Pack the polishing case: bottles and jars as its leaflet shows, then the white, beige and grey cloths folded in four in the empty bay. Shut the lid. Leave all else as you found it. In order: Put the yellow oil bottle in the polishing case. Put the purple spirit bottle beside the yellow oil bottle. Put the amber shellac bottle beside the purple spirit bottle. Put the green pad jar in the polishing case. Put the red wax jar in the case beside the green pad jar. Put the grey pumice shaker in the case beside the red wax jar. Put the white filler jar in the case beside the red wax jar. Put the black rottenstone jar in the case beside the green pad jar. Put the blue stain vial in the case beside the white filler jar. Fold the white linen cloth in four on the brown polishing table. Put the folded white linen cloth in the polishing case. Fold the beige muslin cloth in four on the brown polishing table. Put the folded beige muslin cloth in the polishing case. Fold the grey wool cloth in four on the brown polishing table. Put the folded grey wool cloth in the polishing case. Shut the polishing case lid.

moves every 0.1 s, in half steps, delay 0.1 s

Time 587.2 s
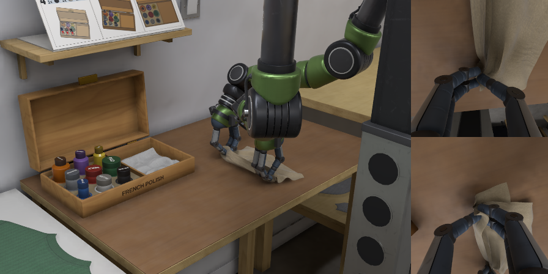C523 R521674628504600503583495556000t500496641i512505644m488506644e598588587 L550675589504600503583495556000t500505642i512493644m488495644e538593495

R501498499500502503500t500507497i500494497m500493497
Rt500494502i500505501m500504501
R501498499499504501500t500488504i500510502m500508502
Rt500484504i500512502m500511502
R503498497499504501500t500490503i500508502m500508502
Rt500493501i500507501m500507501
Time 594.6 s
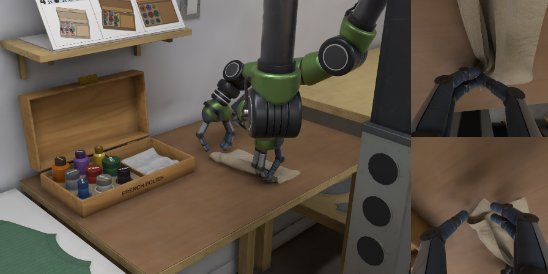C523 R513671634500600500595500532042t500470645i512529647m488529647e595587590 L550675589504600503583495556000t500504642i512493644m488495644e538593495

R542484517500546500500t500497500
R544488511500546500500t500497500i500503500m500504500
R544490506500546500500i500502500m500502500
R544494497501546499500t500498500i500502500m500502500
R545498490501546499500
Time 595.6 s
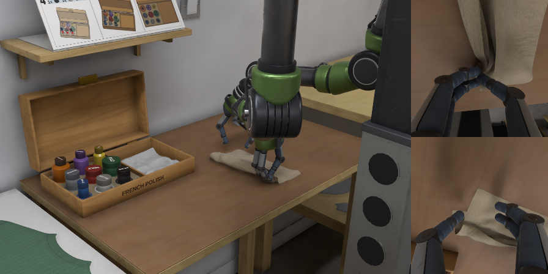C523 R531669635501600499594499466056t500463645i512536647m488536647e612592577 L550674589504600503583495556000t500504642i512493644m488495644e538593495

R524502489500526500500
R511500494
hold
hold
hold
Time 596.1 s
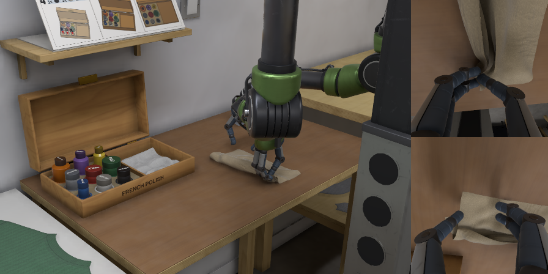C523 R535669633501600499587498450057t500462645i512536647m488536647e617593573 L550675589504600503583495556000t500504642i512493644m488495644e538593495

R501518496
R503536494
R503544494
R503536497
R501522499
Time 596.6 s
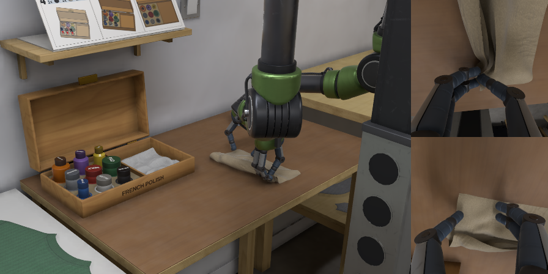C523 R536675632502600499587498450057t500462645i512536647m488537647e616593574 L550674589504600503583495556000t500504642i512493644m488495644e538593495

hold
R503506497
hold
hold
hold
Rt500505500i500496500m500496500
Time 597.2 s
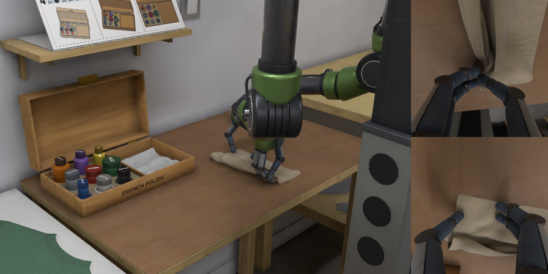C523 R536676632501600499587499450057t500463645i512537646m488537646e615593574 L550675589504600503583495556000t500504642i512493644m488495644e538593495

Rt500511499i500491499m500491499
Rt500515497i500488498m500489498
Rt500516497i500487498m500488498
R506504497t500509498m500491499
R506502497t500504500i500495500m500495500
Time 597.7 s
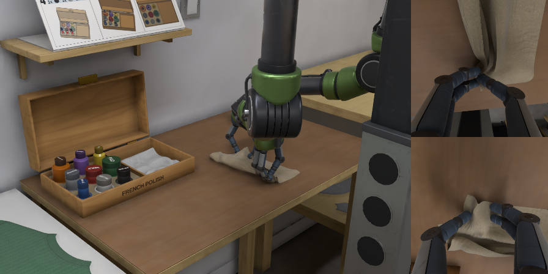C523 R536676632501600499587498450029t500479642i512524645m488525645e615593574 L550675589504600503583495556000t500505642i512493644m488495644e538593495

Rt500498501i500500501m500499501
Rt500492503i500505502m500505502
R503502497t500489503i500508502m500507502
Rt500490503i500508502m500508502
R504504496t500491502i500507501m500507501
Rt500492502i500505501
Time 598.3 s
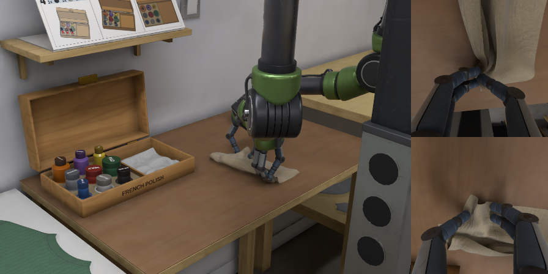C523 R536676632501600499587499450036t500474645i512527646m488527646e615593574 L550674589504600503583495556000t500505642i512493644m488495644e538593495

Rt500492501m500504500
Rt500497501i500501500m500501500
Rt500506499i500495499m500495499
R506506497t500514497i500490498m500488498
Rt500522493i500484496m500483496
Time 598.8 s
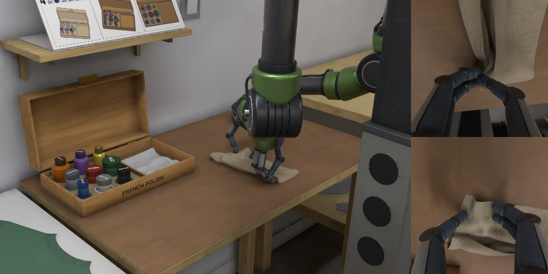C523 R536676632501600499587499450040t500472645i512528646m488529646e616593574 L550675589504600503583495556000t500504642i512493644m488495644e538593495

Rt500522492i500483495m500482495
Rt500513496i500488497m500488497
Rt500502501i500496500m500496500
Rt500497504i500500502m500501502
Rt500494504i500503503m500503503
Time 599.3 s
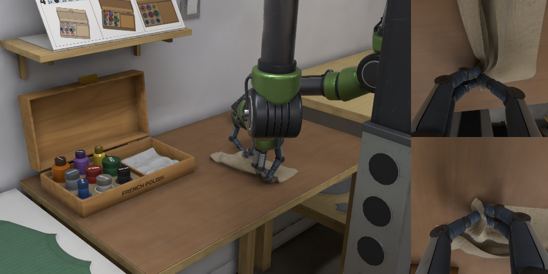C523 R537677632501600499587498450002t500493640i512512643m488512643e616593574 L550674589504600503583495556000t500505642i512493644m488495644e538593495

R503498497t500489504i500507503m500507503
Rt500487504i500510503m500509503
Rt500488503i500509502m500509502
Rt500489503i500508502m500508502
Rt500491502i500506501m500506501
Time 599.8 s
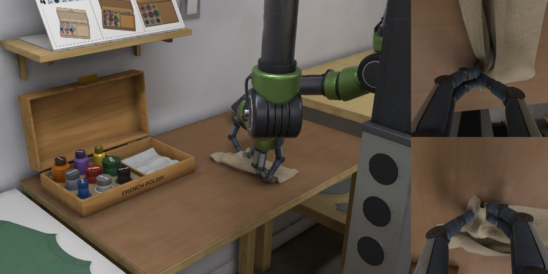C523 R537676632501600499587498450023t500480644i512521646m488520646e616593574 L550674589504600503583495556000t500504642i512493644m488495644e538593495

Rt500492502
Rt500497501i500501500m500501500
Rt500506499i500494499m500494499
R503504497t500515495i500487496m500487496
Rt500523491i500481494m500481494
Rt500517493i500486495
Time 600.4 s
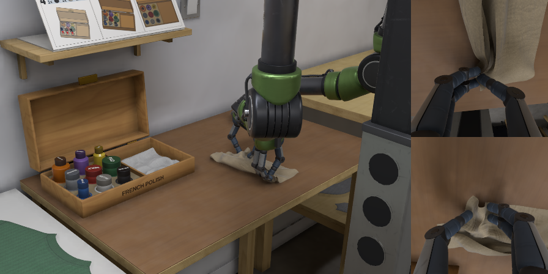C523 R537676632501600499587499450019t500482644i512519645m488519646e616593573 L550675589504600503583495556000t500504642i512493644m488495644e538593495

Rt500505499i500494499m500494499
Rt500498503i500500502m500499501
R503498497t500496503i500502502m500501501
Rm500501501
Rt500497502i500502501m500501501
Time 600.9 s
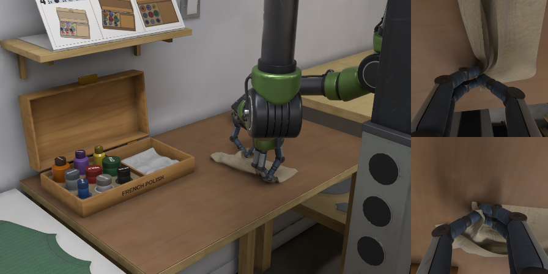C523 R537676631501600499587498450000t500492642i512509644m488509644e616593573 L550674589504600503583495556000t500504642i512493644m488495644e538593495

R501498499t500497502i500502502m500502502
Rt500502500i500499500m500499500
R503498497t500508497i500494498m500494498
Rt500511495i500491497m500491497
Rt500515492i500487495m500487495
R503498497t500513493
Rt500518490i500485493m500484493
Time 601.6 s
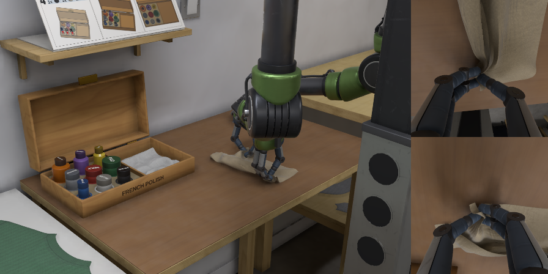C523 R537676631501600499587498450000t500495641i512507644m488506644e617593573 L550675589504600503583495556000t500505642i512493644m488495644e538593495

Rt500520488i500484492m500484492
Ri500483492m500483492
R501500499
R501494499
R500484497t500520488
R498474496m500483491
R497472494
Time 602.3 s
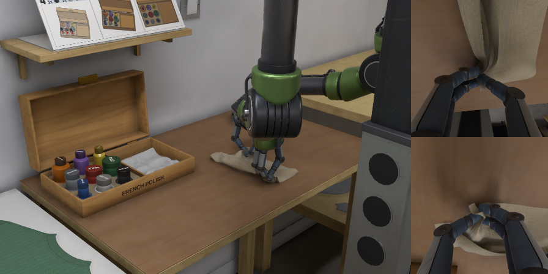C523 R537675631501600499587498450000t500495641i512506644m488506644e617593573 L550675589504600503583495556000t500505642i512493644m488495644e538593495

R497476494
hold
R500492497
hold
hold
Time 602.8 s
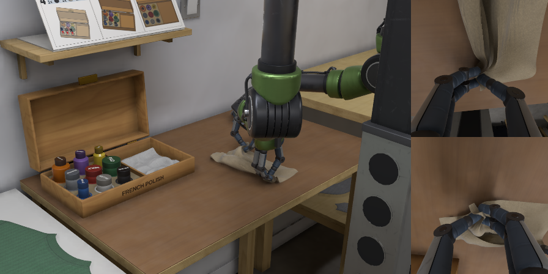C523 R537671630501600499587498450000t500495641i512506644m488506644e618593572 L550675589504600503583495556000t500504642i512493644m488495644e538593495

hold
R494488495497496497500 L500498497503500503500
R488478489496492496500 L500498497507500507500
R483466484494490495500 L500496497510500510500
R481462479493488493500 L501496499513500510500
R480460478491488495500 L501496499513500510500
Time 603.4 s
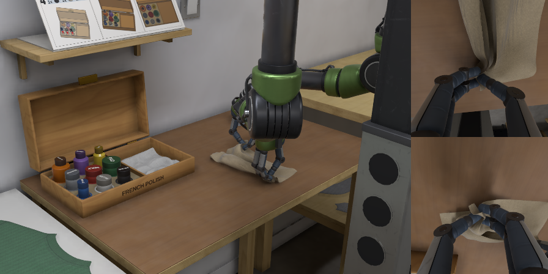C523 R535669629503600497588495453000t500495641i512506644m488506644e617593573 L550674589501600506583496556000t500504642i512493644m488495644e538593493

R477460478490488493500 L501496499513500510500
R475462477491486495500 L501496499512500511500
R474466473491486495500 L501496499512500511500
R474470470491484495500 L500496497512500508500
R471470470490482496500 L500496497512500508500
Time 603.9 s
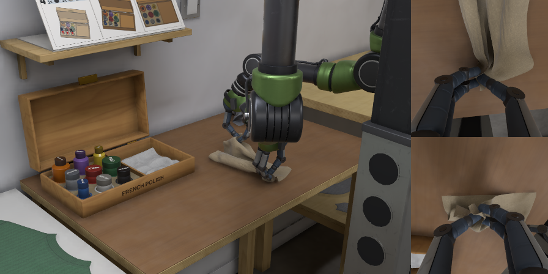C523 R531661624508599491592489462000t500495641i512506644m488506644e613593575 L550674589494599514583497555000t500504642i512493644m488495644e538593489

R471472470491482497500 L499496499512500508500
R471474470491482497500 L499496499510500510500
R471476467491482497500 L500496497509500508500
R471476467491482497500 L500496497509500508500
R474478470491484497500 L501496499510500507500
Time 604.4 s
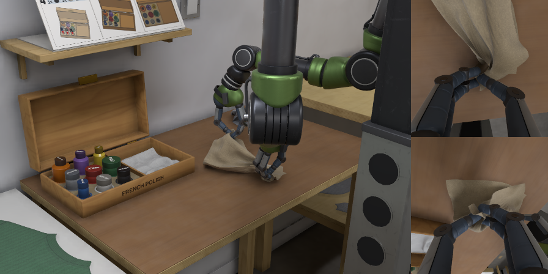C523 R524655618513598487596484475000t500495641i512506644m488506644e608592577 L550673589488597522583498555000t500504642i512493644m488495644e537592485

R477482475493486499500 L501498499507500507500
R487488482
L501498499
hold
hold
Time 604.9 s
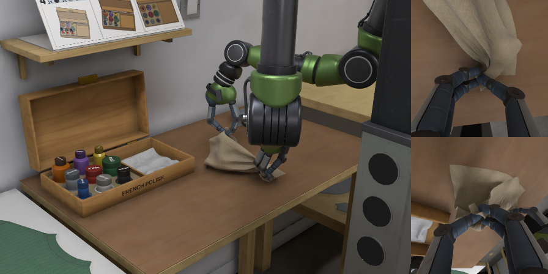C523 R520652613515598484597482484000t500495641i512506644m488506644e605591578 L549673589484595526583499555000t500504642i512493644m488495644e537592483

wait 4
L503500500
hold
hold
hold
R506510500503502500500
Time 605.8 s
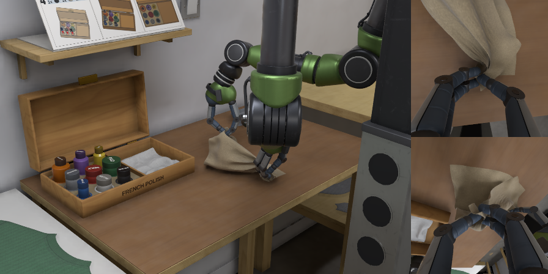C523 R520652613515597483597483484000t500495641i512506644m488506644e605591578 L550673589484595526583499555000t500504642i512493644m488495644e537592483

R510520501504504501500
R514530502506504503500 L501500499499500499500
R514534505507506504500 L501500499497500497500
R516536504509506505500
R517538505509506505500 L501500499497500497500
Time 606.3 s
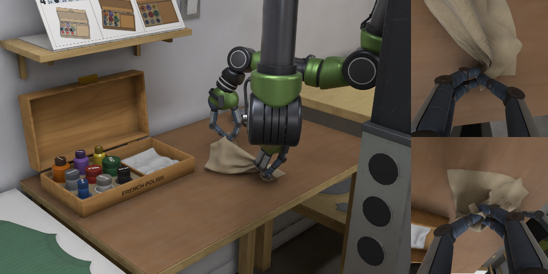C523 R522657614513598486597484481000t500495641i512506644m488506644e607592577 L550673589485596525583499555000t500504642i512493644m488495644e537592484

R516536507509506505500 L501500499497500497500
R514536508509508505500 L501500499496500496500
R516536509509508508500 L501502499494500495500
R514536511509510508500 L500502497493500493500
R515534514512510508500 L500502497493500493500
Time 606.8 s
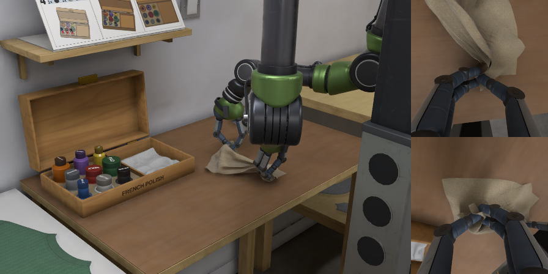C523 R525665616508599492596490475000t500495641i512506644m488506644e611592575 L550673589488597522583498555000t500504642i512493644m488495644e537592485

R513534515512510508500 L501502499493500493500
R512530514512508508500 L501502499491500495500
R510526512509508508500 L501502499491500495500
R507518507
R506510503
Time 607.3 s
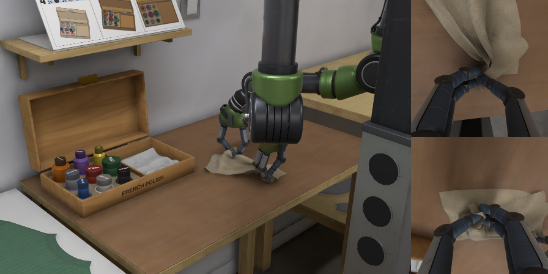C523 R527672619502600498595497468000t500495641i512506644m488506644e614593573 L550674589492598516583497555000t500504642i512493644m488495644e538593487

hold
hold
hold
R496500504
R492504509
R489506514
